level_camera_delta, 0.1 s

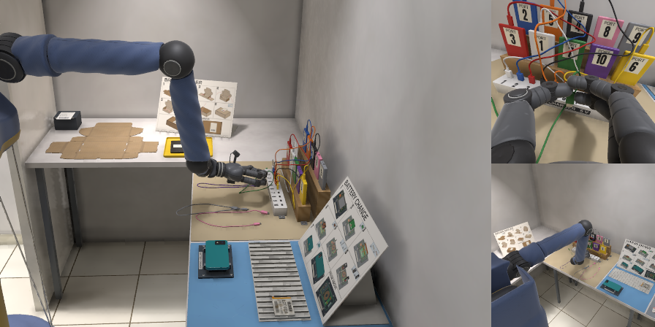R 104 907 1868, 95 23 22, 25 -10 -96, 0, tips 0 -12 159, 15 0 158, -15 13 160. Base. Camera 1012, 1 42 91, 100 -3 0

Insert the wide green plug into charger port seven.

R531507484502500484500t500506496i500499499m500493497 B500500500
